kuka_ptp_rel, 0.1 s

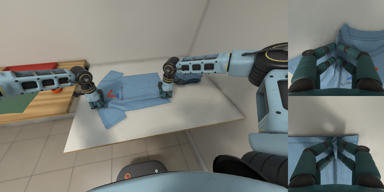R joints 110 40 -126 95 -76 66 46, 502 -207 794, 0 0 -100, -100 -2 -1, 0, tips 19 -9 129, 19 7 128, -19 9 128, -19 -8 128. L joints 110 39 -126 97 -76 66 50, 495 196 795, 0 0 -100, 100 1 0, 1, tips 19 10 128, 19 -7 128, -19 -8 128, -19 9 128. Torso joints 581. Base. Camera 129 -13 1276, 63 -10 -77, -16 -99 0

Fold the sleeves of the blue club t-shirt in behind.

R: PTP_REL {A1 0.49, A2 0.11, A3 0.28, A4 -0.01, A5 0.34, A6 0.62, A7 -0.18}
L: PTP_REL {A1 0.48, A2 0.15, A3 0.27, A4 -0.02, A5 0.35, A6 0.61, A7 -0.23}
L: GRIP(0.0)
